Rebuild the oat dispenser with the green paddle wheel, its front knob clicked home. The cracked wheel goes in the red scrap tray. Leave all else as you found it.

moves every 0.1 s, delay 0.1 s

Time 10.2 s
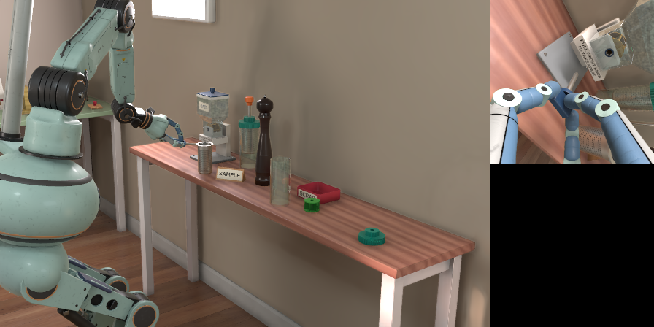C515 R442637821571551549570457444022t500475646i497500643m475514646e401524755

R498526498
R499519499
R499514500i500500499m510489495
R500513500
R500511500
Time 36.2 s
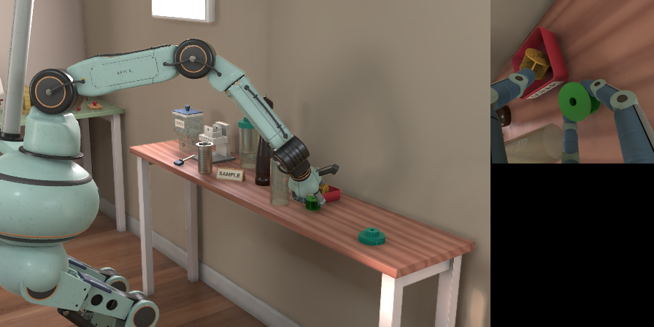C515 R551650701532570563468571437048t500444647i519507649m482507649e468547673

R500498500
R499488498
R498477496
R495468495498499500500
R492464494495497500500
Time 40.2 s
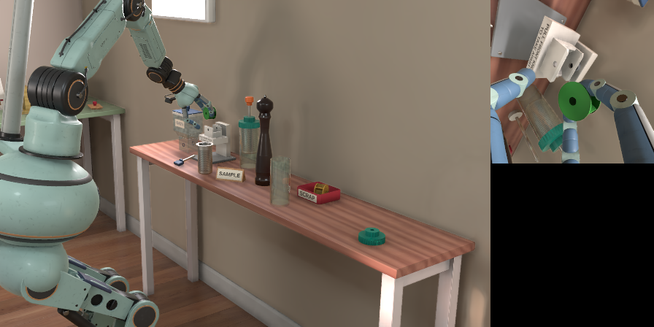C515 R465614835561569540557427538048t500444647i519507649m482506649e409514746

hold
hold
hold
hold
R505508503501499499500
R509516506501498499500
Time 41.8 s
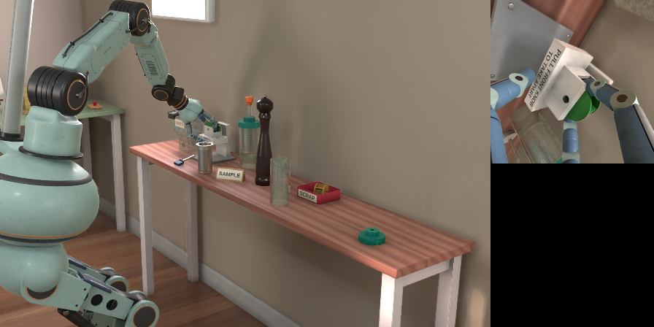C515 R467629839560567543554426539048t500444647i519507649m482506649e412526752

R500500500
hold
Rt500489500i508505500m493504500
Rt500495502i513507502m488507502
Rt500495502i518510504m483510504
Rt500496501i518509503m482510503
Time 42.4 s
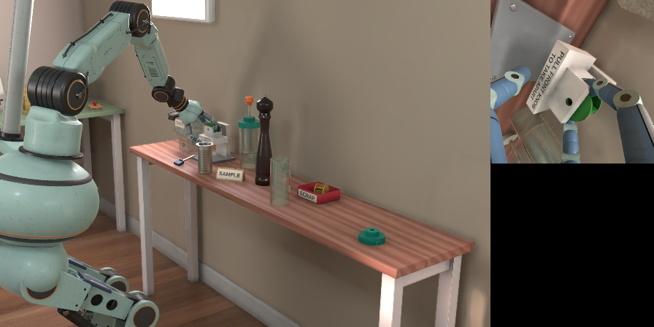C515 R467630838561567543554426539059t500437647i523510649m478509649e412527753

Rt500493500i517511501m483511501
Rt500492500i517512500m483512500
Rt500493500i517513499m483512499
Rt500493499i517512497m483512497
Rt500492499i516511496m483512496
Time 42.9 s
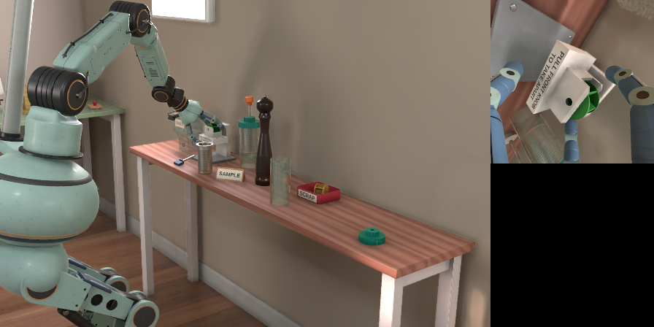C515 R467630838560567543554426539107t500428649i551527653m451526653e412527753

Rt500492498i514509495m484510495
Rt500493498
Rt500497499
Rt500501500
R499499499
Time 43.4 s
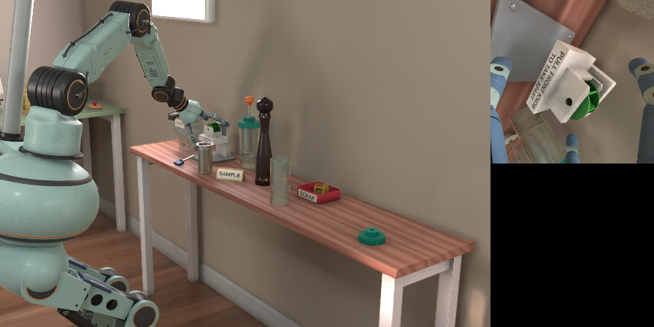C515 R467630838560567543554426539142t500417646i569539647m431539647e412527753

R495491497
R488481496t500501500
R477476501498500502500
R468475508496500504500
R462474514496500506500
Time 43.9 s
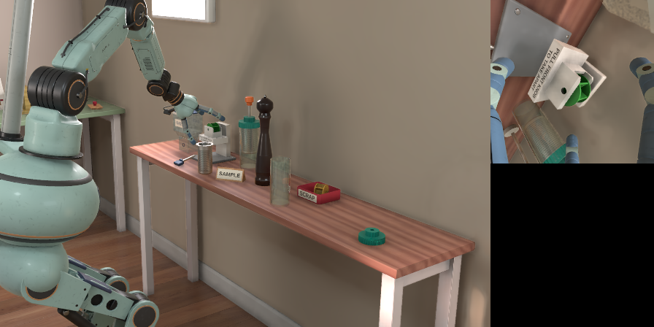C515 R462623838560568543555426539142t500420647i569540647m431540647e409520750

R460476518495500507500
R461483523495500507500
R463489529495500507500
R466497533495500506500
R471503534495500506500
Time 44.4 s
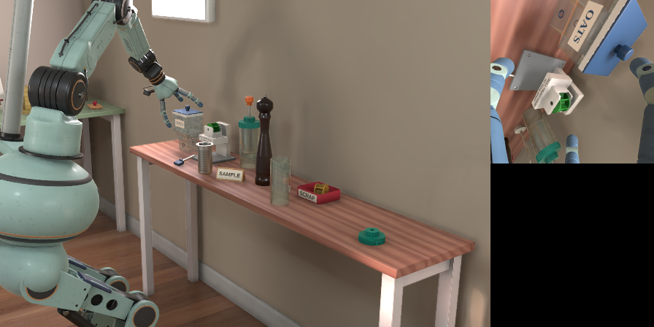C515 R440612849551578537563438545142t500420647i569540647m431540647e399518753

R478506528496500505500
R486506521498500504500
R493503511
hold
hold
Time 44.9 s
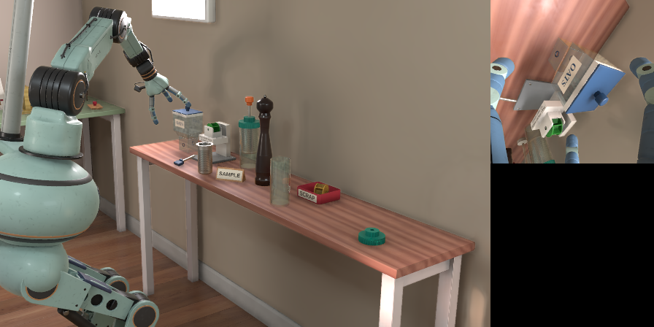C515 R430614862544584531568446549142t500420647i569540647m431540647e394532761

hold
R504510502500498500500
R509519504500496500500
R513521508
R515516511
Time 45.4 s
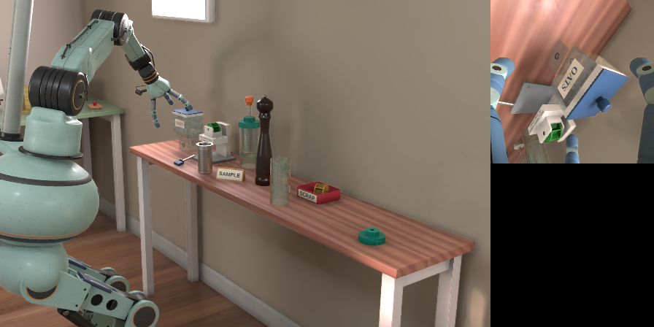C515 R432618863543584533567446551142t500420647i569540647m431540647e395534762

R515513512500499500500
R514510510
R508506506
hold
hold
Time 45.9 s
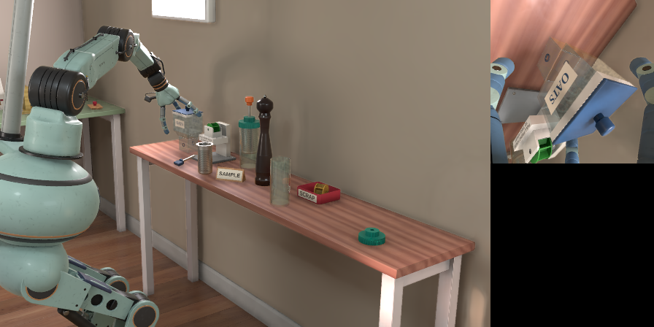C515 R439625868543584533566446552142t500420647i569540647m431540647e398547765

R500500500
Ri497499499m502499499
Ri490495502m506497501
Ri489494502m507496501
Ri489493502m508496501
Ri491495501m508496501
Ri492495500m507496500
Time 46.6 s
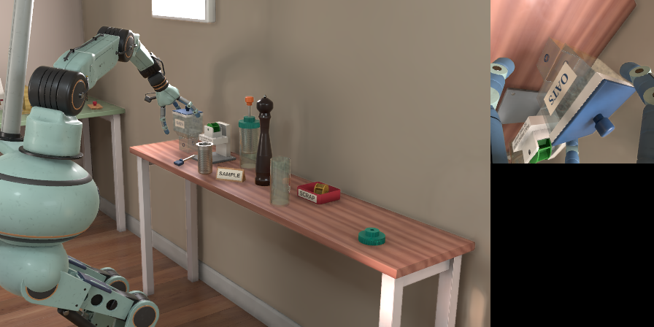C515 R439625868543584533566446552130t500420647i558534649m438536648e398547765

Ri493496499m507496500
Ri493496499m508496500
Ri491496499m511496500
Ri487496500m514496501
Ri486497500m517495501
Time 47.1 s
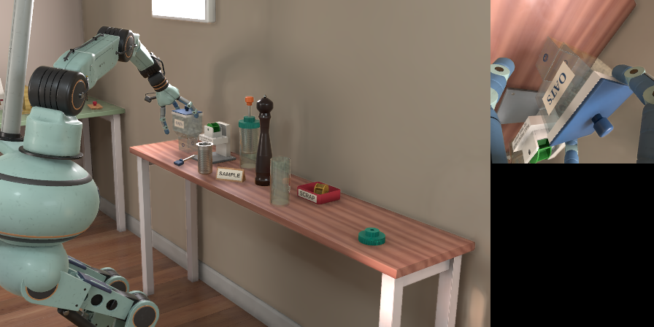C515 R439625868543584533566446552121t500420647i553528648m442532647e398547765

Rm520495501
Rm520496501
R500500500
R500497500
R501493500
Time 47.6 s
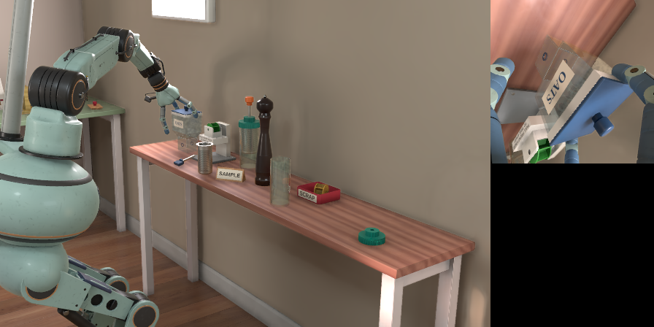C515 R439625868543584533566446552120t500420647i554527647m444531647e398547765

R502486498
R504479496
R507471492501501500500
R510466487
R514461483500501499500
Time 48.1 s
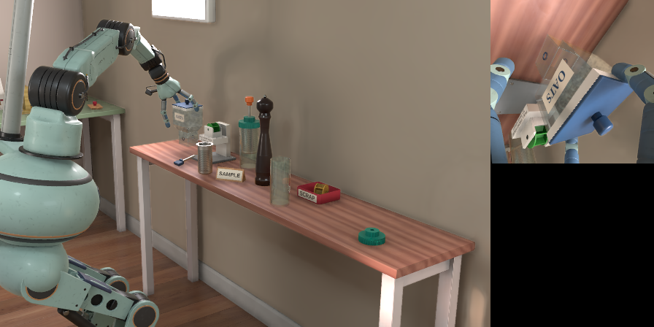C515 R440616866543584534566445551120t500420647i555526647m445531648e399540763

R516460480
R519459477500502499500
R521461475
R523465474
R523472474500502499500
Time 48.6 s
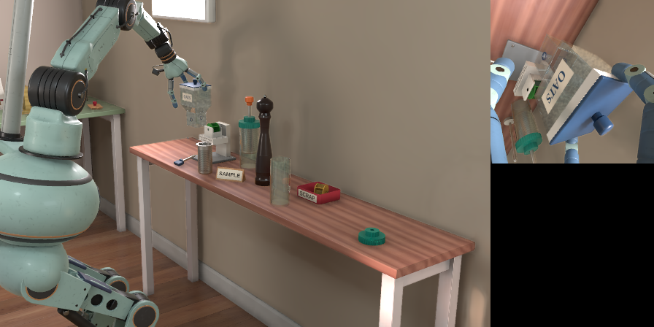C515 R450595854545583533567444550120t500420647i555526647m445531648e403520752

R524480473
R523488475
R520495479499501500500
R514500485
R509502490500501499500
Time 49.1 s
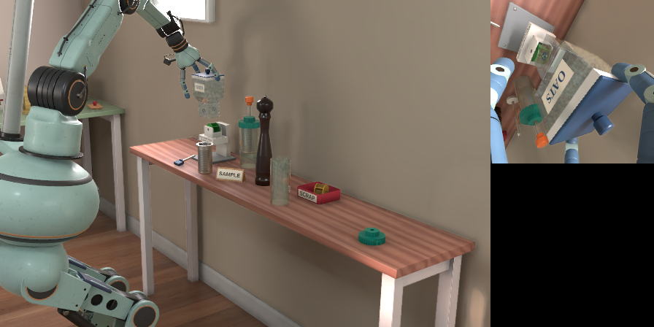C515 R462586841546583532567444548120t500420647i555526647m445531648e407509742

R506502494
hold
hold
R499500500
hold
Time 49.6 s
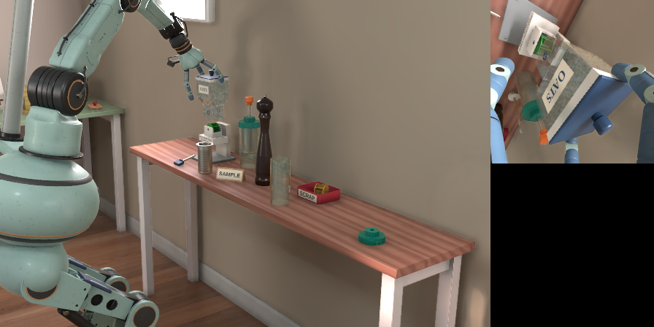C515 R465587838547582532567443548120t500420647i555527647m445531648e409508740

hold
hold
R500502499
R500505498
R500507498501500501500
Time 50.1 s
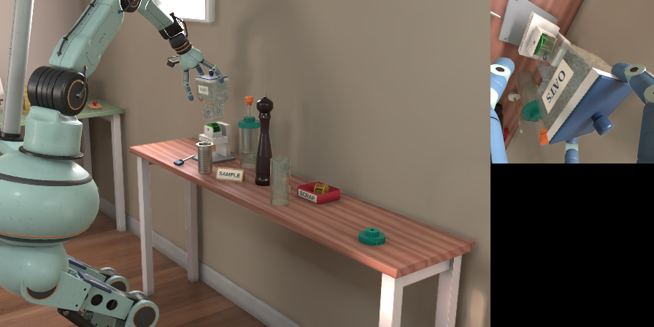C515 R465587838547582532567443548120t500420647i555527647m445531648e409508740

R500507498501501501500
R500506498
R499507498
R499510499
R500512500
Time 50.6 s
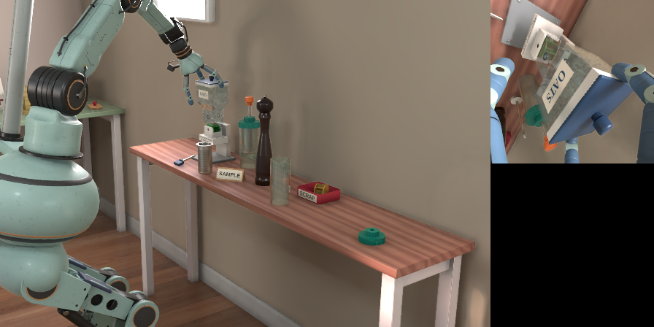C515 R465591837546583532568444547120t500420647i555526647m445531648e409508741

R500508500
hold
hold
hold
R500506500
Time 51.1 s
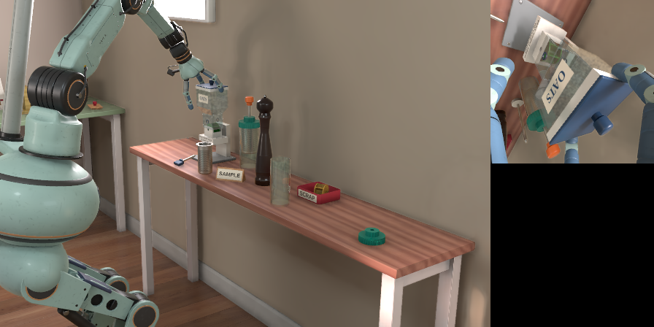C515 R465595837546583532568444547120t500420647i555526647m445530648e409509741

R501512501
R502514501
R501512501
R500510500
R500507500
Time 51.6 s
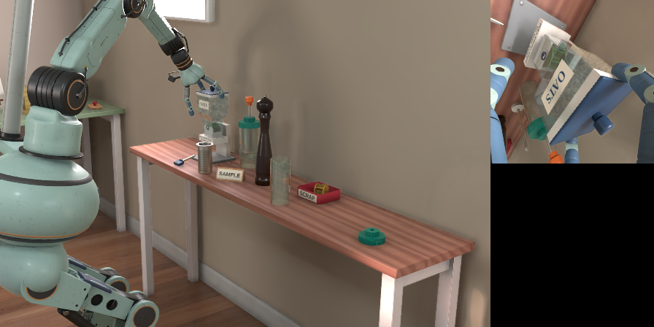C515 R465601837546583532568444547120t500420647i555526647m445531648e410512743

R500503500501500500500
hold
R500500499
hold
Ri507504500m494504500
Ri504502501m498501501
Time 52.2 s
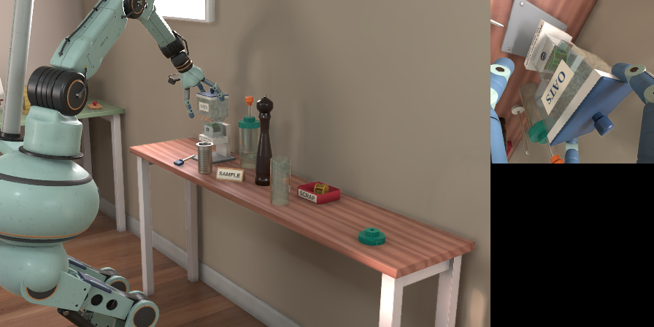C515 R465603837546582532568443547120t500420647i555527647m445531648e411512744

Ri503501502m499500502
Ri503503501m497501501
Ri505506500m494504500
Ri506508499m492506499
Ri507507498m492506498
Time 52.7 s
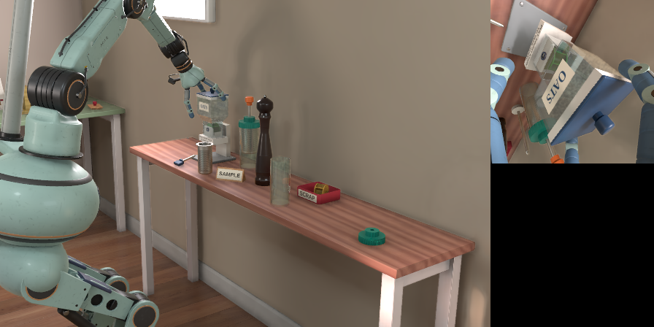C515 R465603837546582532568443547131t500420647i562533649m438535649e411512744

Ri506506498m494504498
hold
Rm498501499
hold
hold
R488500491
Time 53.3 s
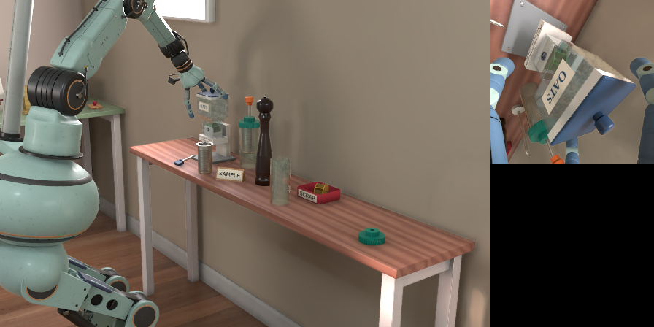C515 R465603837546582532568443547142t500420647i569540647m431540647e411512744

R475500482
R471500480
R475500483
R486500490
R496500497
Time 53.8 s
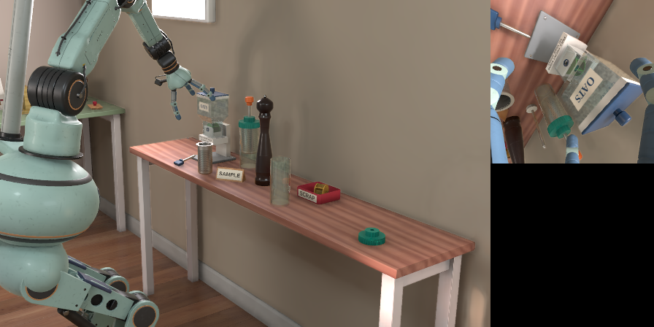C515 R454602829547582533568443547142t500420647i569540647m431540647e406504739

hold
R500501500
R499501499500500501500t500506500i495497500m505497500
R497506497504502507500t500513500i490494500m510494500
R495513495509504514500t500512500i490494500m510494500
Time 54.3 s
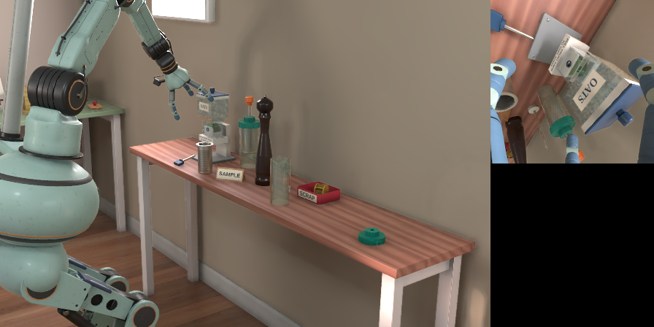C515 R453603828545583533569444546136t500424647i566538647m434538647e406504738

R492518493513507519500t500508500i490494500m510495500
R490522491516509521500t500505500i490494500m510494500
R489525490518512521500t500504500i490494500m510494500
R487526490518514519500t500505500i490494500m510494500
R488520493514511513500t500507500i490494500m510494500
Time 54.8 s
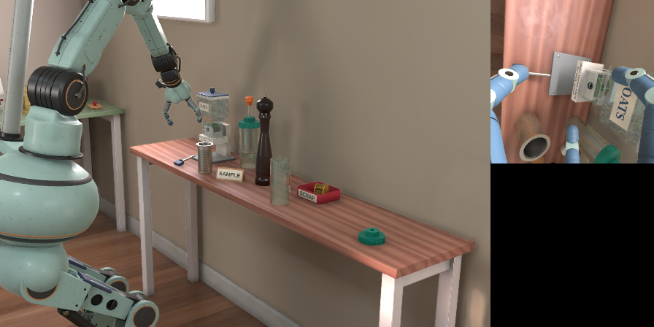C515 R447615825522583552591464518103t500437647i550529647m450529647e411503734

R492515495509509507500t500508500i490494500m510494500
R494513495507509504500t500509500i490494500m510494500
R494511495506508503500t500509500i490494500m510494500
R492512496507509503500t500509500i489494500m511494500
R488520494510514503500t500509500i495498500m505497500
